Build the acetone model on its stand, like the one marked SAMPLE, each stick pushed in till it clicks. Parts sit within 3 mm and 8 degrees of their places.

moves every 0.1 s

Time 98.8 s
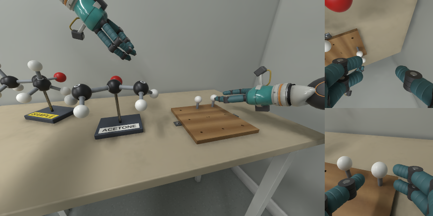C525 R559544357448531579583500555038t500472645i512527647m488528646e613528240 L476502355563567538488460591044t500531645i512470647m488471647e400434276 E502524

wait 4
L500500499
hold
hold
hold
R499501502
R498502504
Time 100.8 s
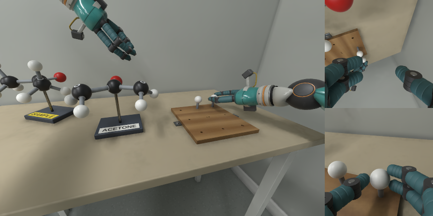C525 R554547364448531579583500555023t500479645i512519647m488520646e608529246 L476502355563567538488460591044t500531645i512470647m488471647e400433276 E502524

Rt500499500i500498500m500496500
Rt500499500i500500499m500496500
Rt500505498i500495498m500497499
R500498500t500515495i500490497m500493498
R500495500t500518493i500488496m500491496
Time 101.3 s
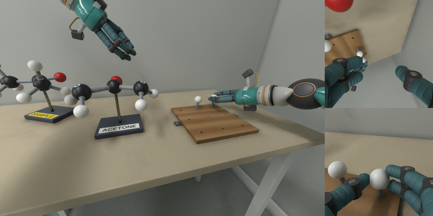C525 R554546364448531579583500555020t500481645i512517646m488518646e608529246 L476502355563567538488460591044t500531645i512470647m488471647e400433276 E502524

R500488500t500516494
R499482500t500514495i500488496m500490496
R498478499500499501500
R495477497
R489479491501497502500
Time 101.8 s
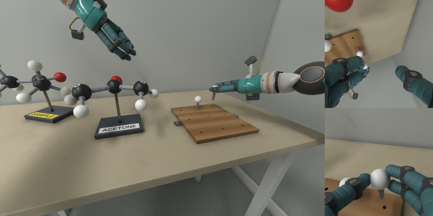C525 R553537363447531579583500556019t500482645i512517646m488518646e610527247 L476502355563567538488460591044t500531645i512470647m488471647e400433276 E502524

R480481485502494503500e505497498
R471482479502491505500e504499497
R463480474503490506500e500502497
R458479471503489507500
R457477470504488507500
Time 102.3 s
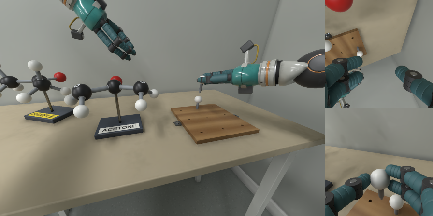C525 R536526352433522571573504568019t500482645i512517646m488518646e611527245 L476502355563567538488460591044t500531645i512470647m488471647e400433276 E502524

R457478469504487507500
R456478469503487507500
R456478470503487507500
R457477470504488507500
R458478471504488507500
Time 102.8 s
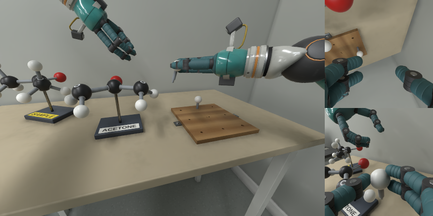C525 R513514335417508555555507583019t500482645i512517646m488518646e606531247 L476502355563567538488460591044t500531645i512470647m488471647e400434276 E502524

R460481472503489506500
R467488478503491505500
R474493484502493504500
R483499491501496503500
R492502496500498501500
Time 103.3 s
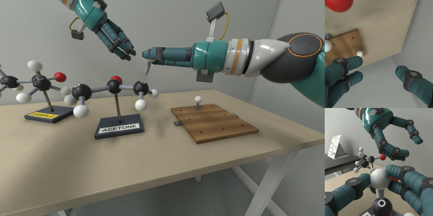C525 R496508325409498542542508591019t500482645i512517646m488518646e598534250 L476502355563567538488460591044t500531645i512470647m488471647e400433276 E502524

R497503499500499500500
R499501500
hold
R500501500
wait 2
R499503501
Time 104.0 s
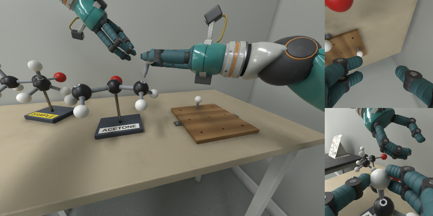C525 R495509324409498541541508591019t500482645i512517646m488518646e598535250 L476502355563567538488460591044t500531645i512470647m488471647e400434276 E502524

R498506502501500499500
R497507502
R498506501
R498505501
R498505501
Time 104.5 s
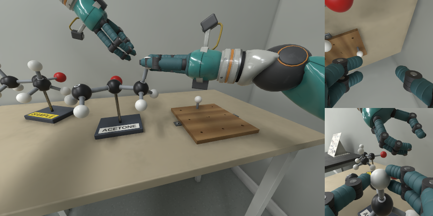C525 R494512325409499541541507591019t500482645i512517646m488518646e596536250 L476502355563567538488460591044t500531645i512470647m488471647e400434276 E502524

R498505501
R499505501
R499503500
hold
R500501500
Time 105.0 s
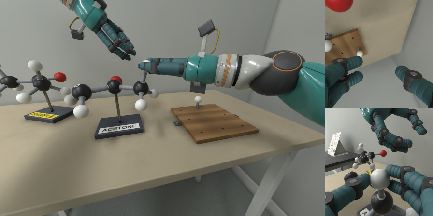C525 R493513325409499541541507591019t500481645i512517646m488518646e595537249 L476502355563567538488460591044t500531645i512470647m488471647e400434276 E502524

hold
hold
R499504501t500517493i500485494m500487495
R498507501t500524489i500479491m500482493
R497510501t500528486i500476489m500479491
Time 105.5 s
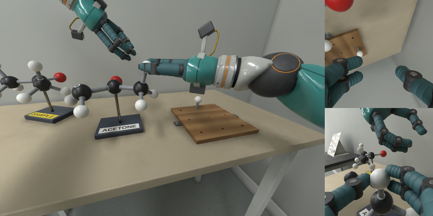C525 R493514325409498541541506591019t500482645i512517646m488518646e595537249 L476502355563567538488460591044t500531645i512470647m488471647e400434276 E502524

R496513501t500531483i500473488m500476490
R495514502t500534480i500471485m500474488
R495515502i500472487
R496516502498500498500
hold
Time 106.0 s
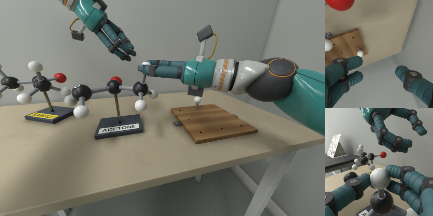C525 R493515326409496542541506591017t500482644i512517646m488517645e593538249 L476502355563567538488460591044t500531645i512470647m488471647e400434277 E502524

hold
R497511502
R498506501
R499503501
R501499501
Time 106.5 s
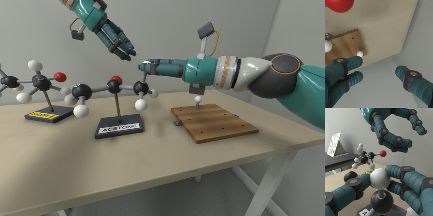C525 R493514325409498542541507591017t500482644i512516646m488517645e595537249 L476502355563567538488460591044t500531645i512470647m488471647e400434276 E502524

R501498500
R501497500
R501497500t500532482i500474488m500476489
Rt500526487i500478491m500480492
Rt500529484i500476489m500478490
Rt500532481i500473487m500475488
Rt500526487i500478491m500480492
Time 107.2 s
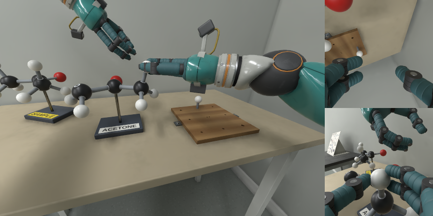C525 R493514325409499542541507591018t500482644i512516646m488517646e596537249 L476502355563567538488460591044t500531645i512470647m488471647e400433276 E502524

Rt500509497i500492498m500493498
Rt500499500i500501500m500501500
Rt500498500i500502500m500502500
Rt500498500i500502500m500502500
Ri500502500 L500501500
R500502500t500497500i500504500m500501499
R501502499t500494500i500508500m500505499
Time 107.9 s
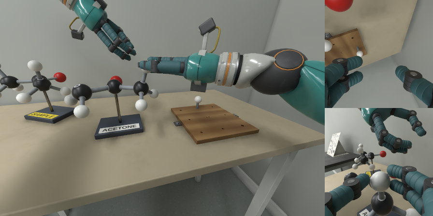C525 R494513325409499542541507591025t500479645i512519646m488522647e596536249 L476502355563567538488460591044t500531645i512470647m488471647e400434276 E502524

R503501498t500494500m500507499
R508501496m500505500
R513501495m500502501
R516502495t500499501
R518504497i500501500e513498491
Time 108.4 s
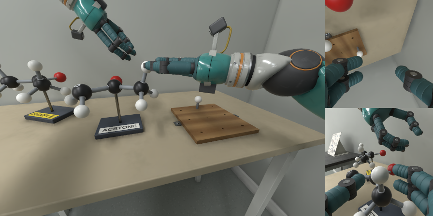C525 R498513324409499542542507591037t500473645i512526646m488527646e599536246 L476502355563567538488460591044t500531645i512470647m488471647e400434276 E502524

R521508504500500498500t500499500e512497493
R526512513499500496500
R533517520499501495500
R539523525499501494500
R544525527498501493500
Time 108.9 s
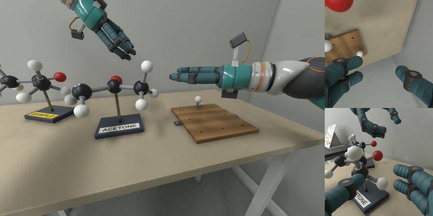C525 R515521331410506542543505590038t500472645i512527647m488527647e604535243 L476502355563567538488460591044t500531645i512470647m488471647e400433276 E502524

R546524527498500492500
R546525527498500492500
R545525528498501492500
R541526529498501491500
R536525531498501491500
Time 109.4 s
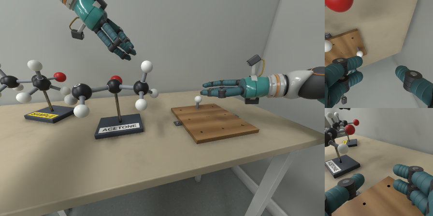C525 R539535345412521542544502590038t500472645i512527647m488527647e606530248 L476502355563567538488460591044t500531645i512470647m488471647e400433276 E502524

R524523529498501492500
R511519525498501493500
R501513517
R498506510500501498500
R498503505
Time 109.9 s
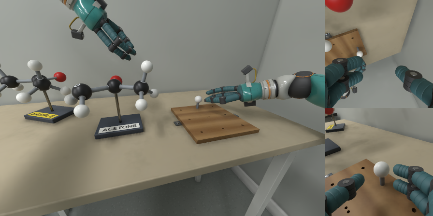C525 R545544356415530542545500590038t500472645i512527647m488527647e602526257 L476502355563567538488460591044t500531645i512470647m488471647e400433276 E502524

R498501502500500499500
hold
hold
hold
R499501500
R496502502501500500500
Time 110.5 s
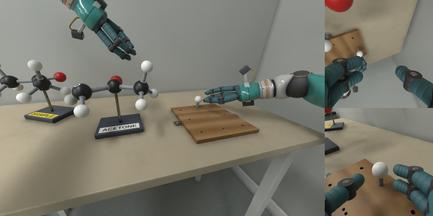C525 R545544356415531542544500590038t500472645i512527647m488527647e602525257 L476502355563567538488460591044t500531645i512470647m488471647e400433276 E502524

R492504504
R490505505501500500500
R488504506
R488504506t500503500i500496500m500496500
R491503504t500504500i500495500m500495500
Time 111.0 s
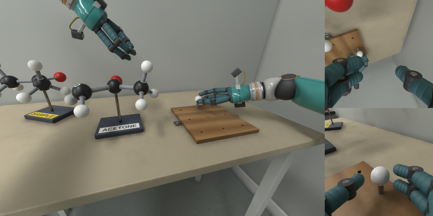C525 R539546359415530543544499590037t500472645i512527647m488526647e597526260 L476502355563567538488460591044t500531645i512470647m488471647e400433276 E502524

R495502503t500504500m500495500
Rt500504500i500495500m500495500
Rt500504500i500495500m500495500
Rt500504500i500495500m500495500
R500500500t500504500i500495500m500495500
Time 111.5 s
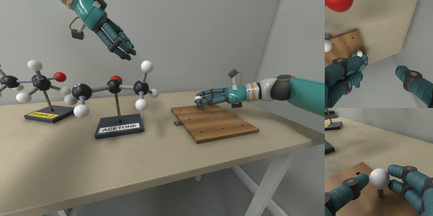C525 R538547360415530543544499590024t500478645i512519647m488519647e596526261 L476502355563567538488460591044t500531645i512470647m488471647e400433276 E502524

Rt500501500i500495500m500495500
Ri500499500m500499500
Rt500508497i500495498m500493497
R500498500t500517494i500489496m500488495
R500495500t500522490i500485493m500484493
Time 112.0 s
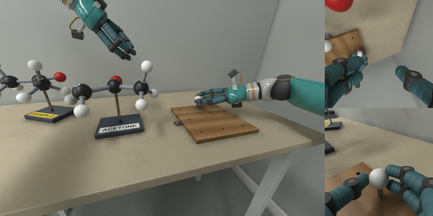C525 R538547360415530543544499590020t500480645i512516646m488517647e596526261 L476502355563567538488460591044t500531645i512470647m488471647e400433276 E502524

R500488499t500521491i500485494
R499482499i500484494m500483493e510492500
R498478498i500485494e511491500
R497477495
R493477487500500499500
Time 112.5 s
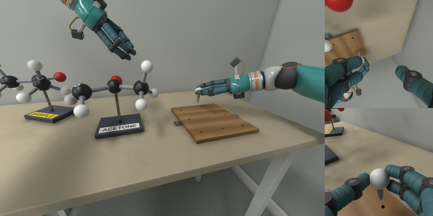C525 R537537359415530543545499590018t500481645i512516646m488517646e601523261 L476502355563567538488460591044t500531645i512470647m488471647e400433276 E502524

R487477478501500499500
R480475468501500499500
R475474462501500499500
R472472459502499498500
R469472457502499498500
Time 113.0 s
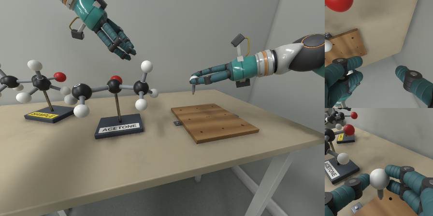C525 R526524343416532544545495589018t500481645i512516646m488517646e611521253 L476502355563567538488460591044t500531645i512470647m488471647e400433276 E502524

R467472457502499498500
R465474458501499498500
R463475460502499498500
R461477462502500498500
R456481464502500497500e476509518
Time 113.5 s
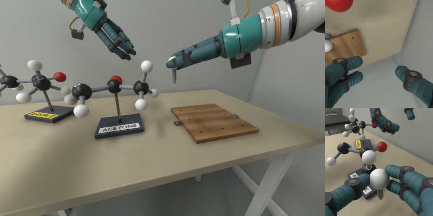C525 R507510321417534545544490589018t500481645i512516646m488517646e613517255 L476502355563567538488460591044t500531645i512470647m488471647e400433276 E502524

R452484468503499496500e464513524
R448490475504499496500e455512528
R444495482504500495500
R442500491505500495500
R442503499505500495500
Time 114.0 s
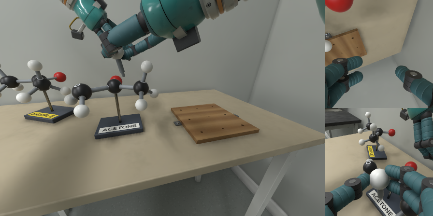C525 R481505310419537547543481588018t500481645i512516646m488517646e588522270 L476502355563567538488460591044t500531645i512470647m488471647e400433276 E502524

R443505504505499494500
R447504507504499495500
R457502507504500496500e460491513
R468502505503500497500e471492508
R482503503e484496503
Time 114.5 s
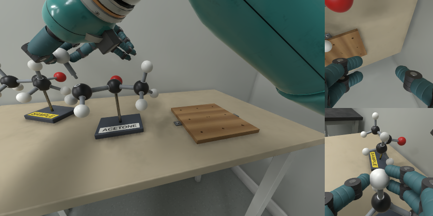C525 R453507313423540549540470587018t500481645i512516646m488517646e563519278 L476502355563567538488460591044t500531645i512470647m488471647e400433276 E502524

R493504502e494500500
R499503502
R500502501
hold
hold
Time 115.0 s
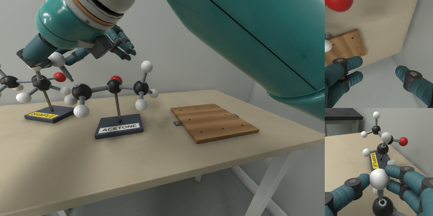C525 R451508314423540549539469587018t500481645i512516646m488517646e562520278 L476502355563567538488460591044t500531645i512470647m488471647e400433276 E502524

hold
R502501501501500500500
R503503501502500500500
R502503501
R502503501501500501500
R502503502
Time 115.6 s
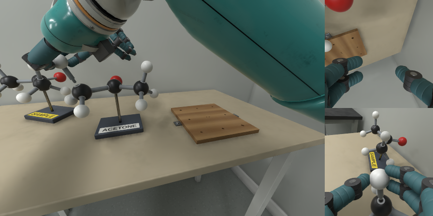C525 R452509314423539550539468586018t500481645i512516646m488517646e563521277 L476502355563567538488460591044t500531645i512470647m488471647e400433276 E502524

R501504501
R501505501
R501506501
R501505502
R501504502
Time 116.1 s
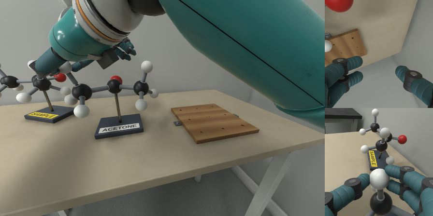C525 R453512315422538550540468586018t500481645i512516646m488517646e564522276 L476502355563567538488460591044t500531645i512470647m488471647e400433276 E502524

R501503501
hold
hold
hold
R501503501t500529485i500477490m500476489
R502506502t500533481i500473487m500472486
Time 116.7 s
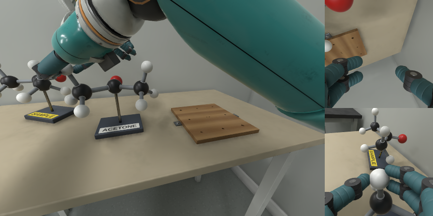C525 R453513315422538550540468586018t500481645i512516646m488516646e565523276 L476502355563567538488460591044t500531645i512470647m488471647e400433276 E502524

R503509503t500534481
R503512504
R504514504
R504515505
hold
